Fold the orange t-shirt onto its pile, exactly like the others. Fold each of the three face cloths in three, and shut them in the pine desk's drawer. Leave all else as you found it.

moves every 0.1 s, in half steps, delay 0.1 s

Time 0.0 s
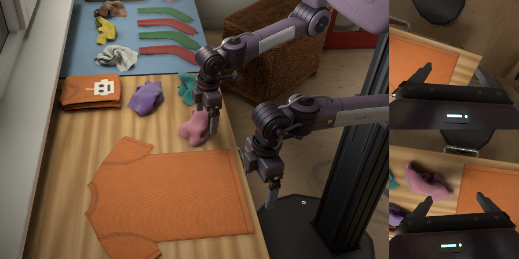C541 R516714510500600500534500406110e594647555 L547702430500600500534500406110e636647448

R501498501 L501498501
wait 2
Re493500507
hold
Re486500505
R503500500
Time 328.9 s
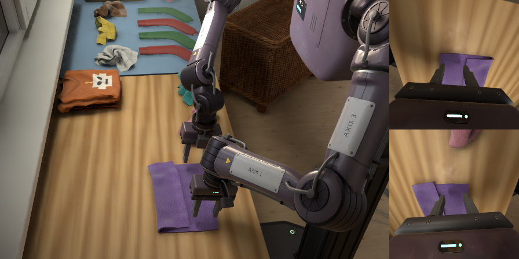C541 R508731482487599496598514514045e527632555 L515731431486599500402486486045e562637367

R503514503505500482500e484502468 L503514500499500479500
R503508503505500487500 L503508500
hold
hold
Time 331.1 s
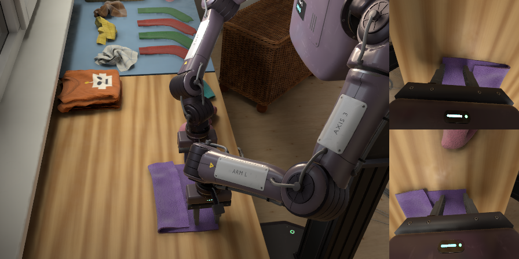C541 R509738483500600500599500514044e525634549 L517738431501600500401500486044e559641374

R501500499
R501502499 L501502501
hold
R503502500
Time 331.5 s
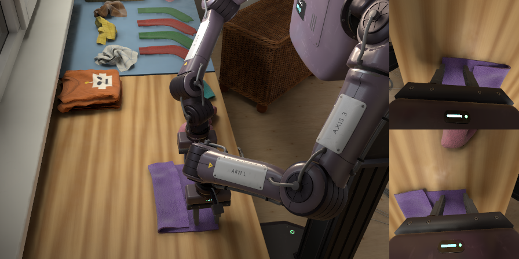C541 R509739483500600500599501514044e525634549 L516739431501600499401501486044e558641375

L501502499
R503502500
hold
hold
R501502501499500499495 L500502500500500500495
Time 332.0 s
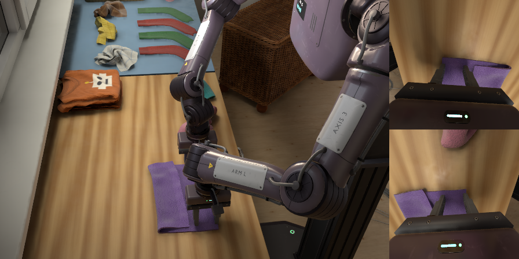C541 R509739483499600500599501514044e525634549 L516739431501600499401500486044e558641375

R500504500
R499504501501500499490 L499502499500500500490
R497502500
R499504501500500500496 L496502498500500500490
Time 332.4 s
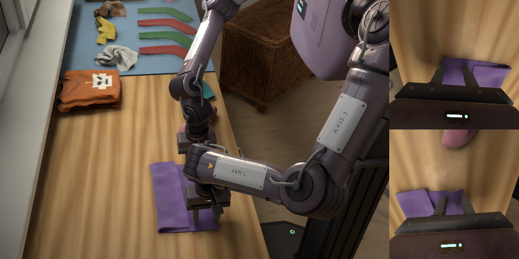C541 R509739483500600500599500514034e525634548 L516739431500600500401500486034e558641375

R497504500 L497502500500500500496
R499504501500500500496 L497502500500500500491
R497504500
R499504501500500500495 L500504500500500500497
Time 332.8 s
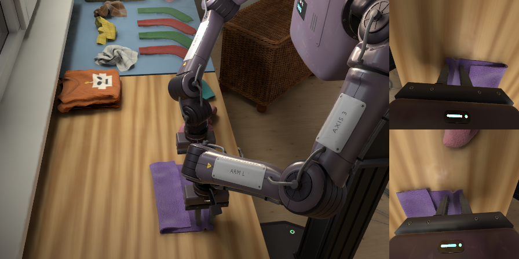C541 R508739482500600499599500514026e525634548 L515739431500600500401500486025e558641375

R496504501 L499502499
R499504501500500500496 L499502499500500500495
R496504501 L497502500
R499504501500500500495 L497502500500500500496
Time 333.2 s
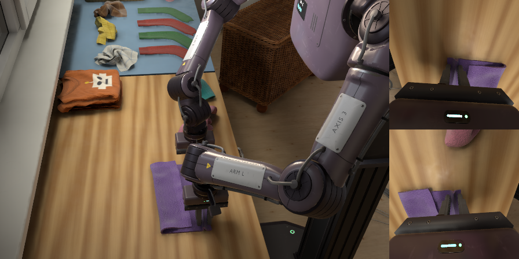C541 R507739482500600499599500514017e525634548 L515739431500600500401500486017e557641375

R496504501
R499506501500500500494 L499502499500500500494
R496506501501500501494 L496502498500498500494
R497504500
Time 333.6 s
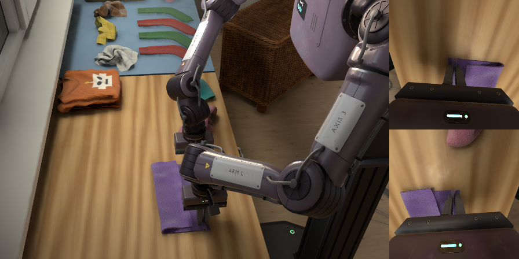C541 R507739482500600499599500514006e525634548 L514739431500600500401500486006e557641376

L499502499500500500500
hold
R499506501500500500490
hold
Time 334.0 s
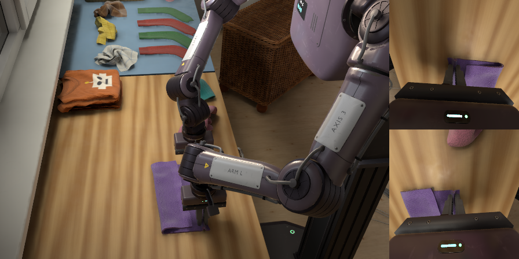C541 R507739482500600500599500514004e524634547 L514739431501600500401501486006e557641376

hold
R499506501 Le508508503
L500502500e527520511
Le541528517
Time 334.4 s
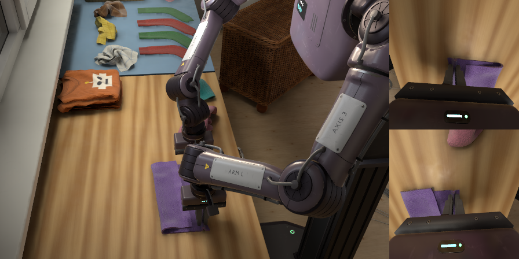C541 R507739482500600500599500515004e524634547 L514739431501600500401500485006e558641376

Le543530520
Le543530523
Le543528525
Le542524527
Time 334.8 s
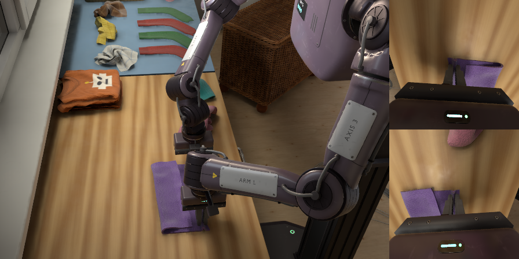C541 R507739482500600500599500515004e524634547 L513739431501600500401501486006e569649381

Le543522528
Le542520530
Le540518531
Le539516532
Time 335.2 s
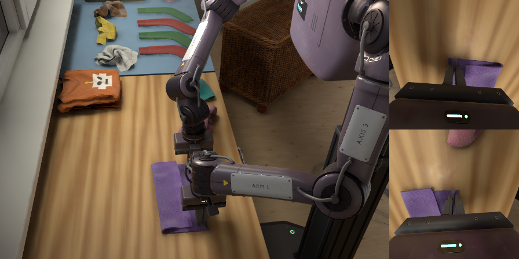C541 R507739482500600500599500515004e524634547 L513739431501600500401501486006e576652386

Le536514529
Re517516501 L501502499
Re535530503
Re544534503
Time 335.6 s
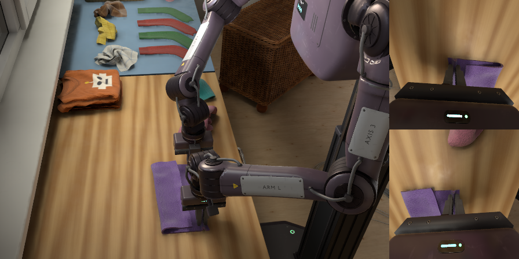C541 R506739482500600499599500515004e526635547 L513739431501600500401501486006e583655392

Re547534500
Re547534497
Re548534496
Re550532492
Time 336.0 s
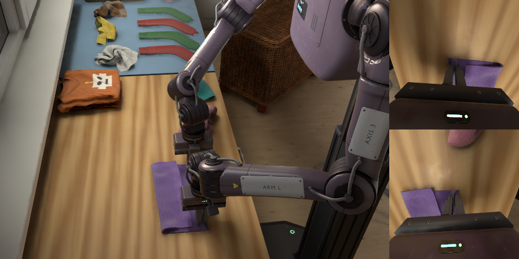C541 R506739482500600499599500515004e535643548 L513739431500600500401500486006e583655391

Re550528489
Re549526487
Re549526485
Re550524483
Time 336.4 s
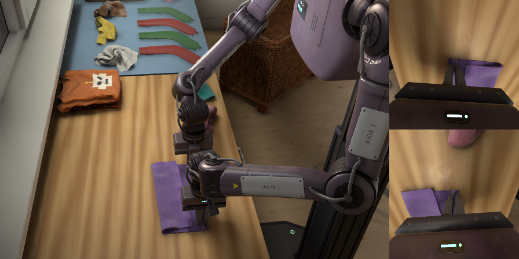C541 R506739482500600499599500515004e546649546 L513739431500600500401500486006e583655391

Re549520482
Re547518480
Re544516480
R499500501e537512481 L501498499
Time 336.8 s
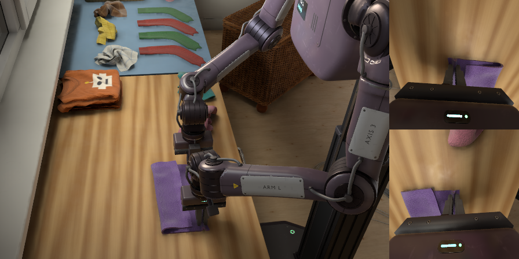C541 R506739482500600499599500515004e557654542 L513739431500600500401500486006e583655391

R499490501 L500486500
R496480501 L499478501501500501500
R494474500 L497474503
R496474498501500499500 L497476500500500500500
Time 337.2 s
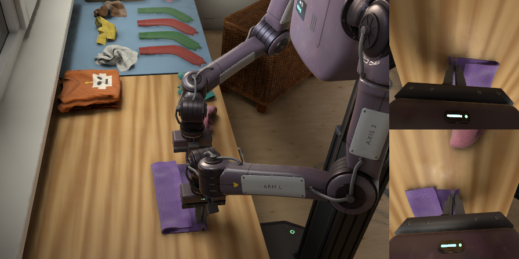C541 R505735482500600500599500514004e563655539 L513735431500600500401500485005e584655393

R493478498502500496500 L494478497499500496500
R490480498502500493500 L490480498500500492500
R487482498502500490500 L487482498502500490500
R486484500502500490500 L487484498502500490500
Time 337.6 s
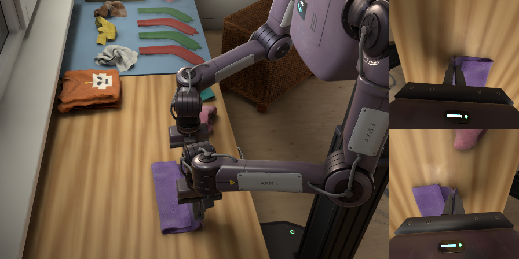C541 R503731482504600500599496514004e564656534 L511731431504600501401504485005e583656398

R486488500502500490500 L484488498500500492500
R484490498502500490500 L483490497500500492500
R483494497503500486500 L483494497502500487500e463496546
R482496498503500483500 L483496497502500482500e455492548
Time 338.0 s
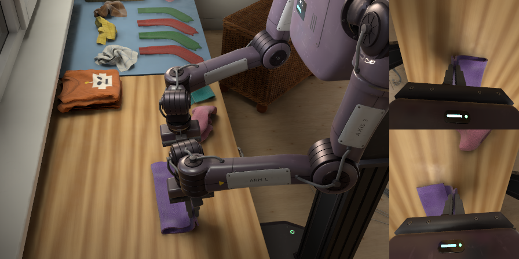C541 R499729482512599501598488514004e561657524 L507729430511599502402511486005e578657406

R482498498502500482500 L482498498502500482500
R482498498502500482500 L482496498502500482500
R483498497505500482500e453482465 L482498498502500482500
R485498495503500483500 L483498499503500483500
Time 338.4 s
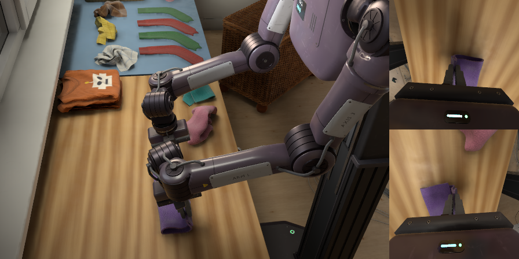C541 R495729481526597503596474514004e552654514 L503728429526597504404526486005e567655415

R485500495502500484500 L484500498502500484500
R486504497502500484500 L486504500502500484500
R486510497502500484500 L486510500502500487500
R486512500503500486500 L487514498502500487500
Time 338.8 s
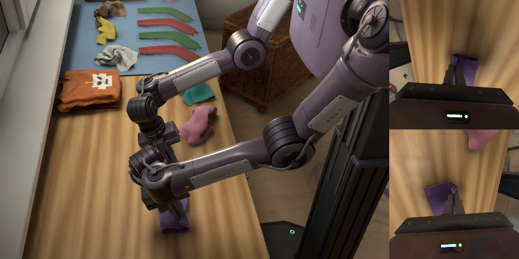C541 R491731480539592505591461514004e538648510 L498730429538592506409539487005e553649414

R487514501503500486500 L489516497502500484500
R492514500502500487500 L490514495502500487500
R496506501
hold
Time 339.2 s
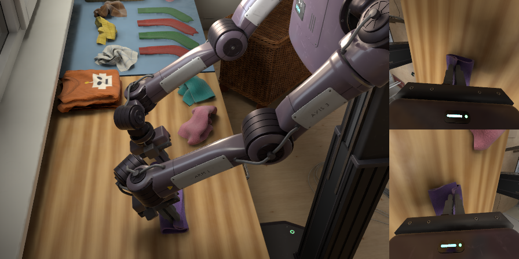C541 R488734480547588507587453513004e529642509 L496733428547588507413547487005e543642412

hold
hold
hold
R503496500500500503510 L500496500498500504506
